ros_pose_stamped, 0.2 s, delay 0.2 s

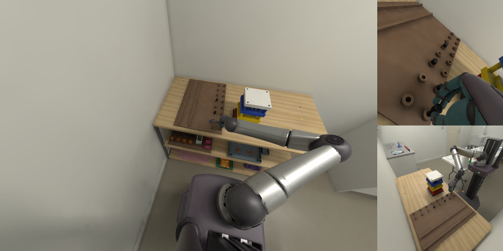R 538 44 58, 6 0 -100, 100 3 6, 11, tips 16 35 124, 24 60 125, 7 61 125, -10 40 61, -21 40 55. Base. Camera 12 168 801, 54 12 -84, 21 -98 0
pose: {position: {x: 0.5380, y: 0.0441, z: 0.0575}, orientation: {x: 0.695, y: 0.718, z: 0.021, w: 0.019}}
gripper: {position: 0.0106}
thumb: {thumb_x: 0.0156, thumb_y: 0.0348, thumb_z: 0.1240}
index: {index_x: 0.0236, index_y: 0.0603, index_z: 0.1249}
middle: {middle_x: 0.0065, middle_y: 0.0605, middle_z: 0.1249}
ring: {ring_x: -0.0095, ring_y: 0.0404, ring_z: 0.0608}
little: {little_x: -0.0212, little_y: 0.0396, little_z: 0.0551}
base: {forward: 0.0000, left: 0.0000, turn_left: 0.000}

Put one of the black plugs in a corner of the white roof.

pose: {position: {x: 0.5447, y: 0.0186, z: 0.1646}, orientation: {x: 0.701, y: 0.712, z: 0.021, w: 0.019}}
gripper: {position: 0.0000}
thumb: {thumb_x: 0.0164, thumb_y: 0.0458, thumb_z: 0.1205}
index: {index_x: 0.0225, index_y: 0.0552, index_z: 0.1238}
middle: {middle_x: 0.0063, middle_y: 0.0553, middle_z: 0.1226}
ring: {ring_x: -0.0095, ring_y: 0.0413, ring_z: 0.0571}
little: {little_x: -0.0213, little_y: 0.0409, little_z: 0.0525}
base: {forward: 0.0001, left: 0.0001, turn_left: 0.000}
